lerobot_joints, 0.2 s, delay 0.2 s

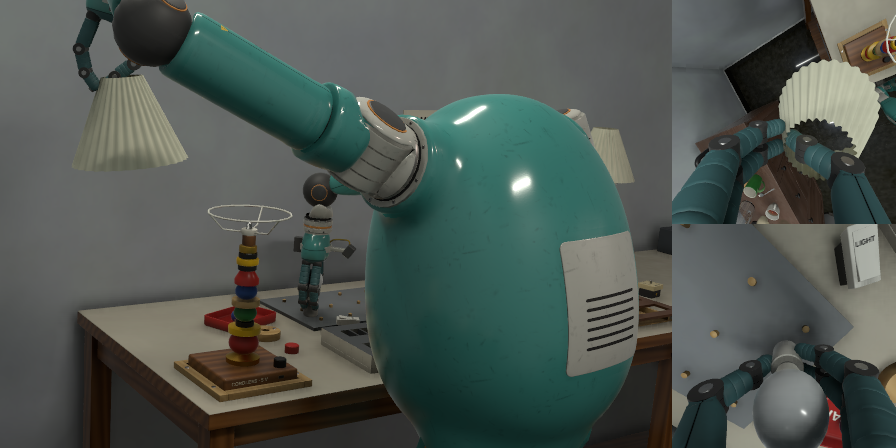R joints 85 43 -89 68 92 -67 -82, 561 -186 39, 1 1 -100, -57 82 0, 20, tips 0 -18 144, 12 18 145, -12 20 145. L joints 133 96 -86 97 -74 115 -100, 391 424 502, 13 17 -98, -61 -76 -22, 0, tips 0 8 145, 12 -6 147, -12 -6 147. Torso joints 473. Base. Camera -885 1181 601, 70 -69 -19, -69 -72 7
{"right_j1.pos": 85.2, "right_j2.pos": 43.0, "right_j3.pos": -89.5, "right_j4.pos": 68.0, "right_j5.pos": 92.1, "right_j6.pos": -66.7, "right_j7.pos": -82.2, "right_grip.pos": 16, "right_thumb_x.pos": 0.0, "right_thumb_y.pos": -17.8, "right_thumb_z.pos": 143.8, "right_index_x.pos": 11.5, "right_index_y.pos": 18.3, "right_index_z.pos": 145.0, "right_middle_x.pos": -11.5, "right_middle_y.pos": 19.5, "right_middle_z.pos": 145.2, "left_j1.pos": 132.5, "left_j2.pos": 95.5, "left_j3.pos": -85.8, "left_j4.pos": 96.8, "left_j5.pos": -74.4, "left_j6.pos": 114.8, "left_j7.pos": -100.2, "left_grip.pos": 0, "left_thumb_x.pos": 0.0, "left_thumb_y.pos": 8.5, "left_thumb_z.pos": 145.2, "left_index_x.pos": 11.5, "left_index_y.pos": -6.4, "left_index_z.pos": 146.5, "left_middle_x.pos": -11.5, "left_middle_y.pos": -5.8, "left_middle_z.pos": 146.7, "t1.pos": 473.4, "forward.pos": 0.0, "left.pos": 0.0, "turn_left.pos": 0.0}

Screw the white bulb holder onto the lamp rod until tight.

{"right_j1.pos": 85.4, "right_j2.pos": 43.2, "right_j3.pos": -89.4, "right_j4.pos": 68.3, "right_j5.pos": 92.2, "right_j6.pos": -66.9, "right_j7.pos": -82.1, "right_grip.pos": 4, "right_thumb_x.pos": 0.0, "right_thumb_y.pos": 2.1, "right_thumb_z.pos": 134.8, "right_index_x.pos": 11.5, "right_index_y.pos": 1.6, "right_index_z.pos": 139.1, "right_middle_x.pos": -11.5, "right_middle_y.pos": 1.6, "right_middle_z.pos": 139.2, "left_j1.pos": 132.5, "left_j2.pos": 95.5, "left_j3.pos": -85.8, "left_j4.pos": 96.8, "left_j5.pos": -74.3, "left_j6.pos": 114.8, "left_j7.pos": -100.2, "left_grip.pos": 0, "left_thumb_x.pos": 0.0, "left_thumb_y.pos": 1.1, "left_thumb_z.pos": 142.1, "left_index_x.pos": 11.5, "left_index_y.pos": -1.6, "left_index_z.pos": 144.3, "left_middle_x.pos": -11.5, "left_middle_y.pos": -0.1, "left_middle_z.pos": 144.1, "t1.pos": 473.4, "forward.pos": -0.1, "left.pos": 0.0, "turn_left.pos": 0.0}
